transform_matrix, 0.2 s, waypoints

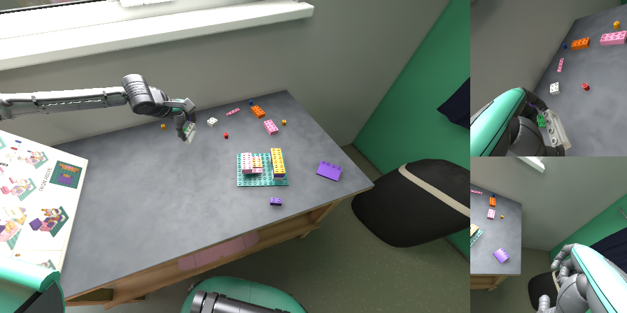R 380 -298 355, 1 0 -100, 100 0 1, 28, tips 16 17 107, 16 76 108, 7 43 74, -10 40 66, -22 40 59. L 566 274 98, 0 0 -100, -100 7 0, 39, tips 15 -10 124, 14 -83 125, 7 -45 62, -10 -42 56, -22 -42 51. Base. Head 12 40. Camera 175 18 507, 59 16 -79, 20 -98 -5
right matrix: 0.003 1.000 0.006 0.380 1.000 -0.003 0.001 -0.298 0.001 0.006 -1.000 0.355; gripper: 0.028; thumb: 0.016 0.017 0.107; index: 0.016 0.076 0.108; middle: 0.007 0.043 0.074; ring: -0.010 0.040 0.066; little: -0.022 0.040 0.059
left matrix: -0.075 -0.997 0.001 0.566 -0.997 0.075 0.003 0.274 -0.003 -0.001 -1.000 0.098; gripper: 0.039; thumb: 0.015 -0.010 0.124; index: 0.014 -0.083 0.125; middle: 0.007 -0.045 0.062; ring: -0.010 -0.042 0.056; little: -0.022 -0.042 0.051
base: 0.000 0.000 0.000
head: 0.210 0.697

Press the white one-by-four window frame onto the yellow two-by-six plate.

right matrix: -0.001 1.000 0.003 0.379 1.000 0.001 0.008 -0.298 0.008 0.003 -1.000 0.355; thumb: 0.015 0.017 0.107; middle: 0.007 0.043 0.073
left matrix: -0.023 -1.000 -0.004 0.550 -1.000 0.023 0.001 0.158 -0.001 0.004 -1.000 0.108; gripper: 0.023; thumb: 0.016 -0.034 0.120; index: 0.017 -0.058 0.121; little: -0.021 -0.041 0.051
base: -0.001 0.000 0.001
